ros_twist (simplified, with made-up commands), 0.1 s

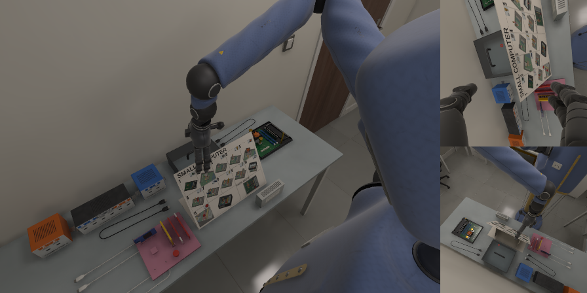R 664 -117 383, 30 -1 -95, -88 38 -28, 146, tips 0 -85 177, 15 84 178, -15 83 178. Base. Camera 135 196 1065, 52 -42 -74, -65 -76 -3

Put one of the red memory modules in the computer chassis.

twist: {linear: {x: -0.059, y: 0.239, z: 0.022}, angular: {x: -0.12, y: 0.37, z: 0.53}}
gripper: {position: 0.146}
thumb: {thumb_x: 0.000, thumb_y: 0.000, thumb_z: 0.000}
index: {index_x: 0.000, index_y: 0.000, index_z: 0.000}
middle: {middle_x: 0.000, middle_y: 0.000, middle_z: 0.000}
cmd_vel: {linear: {x: 0.000, y: 0.000}, angular: {z: 0.00}}
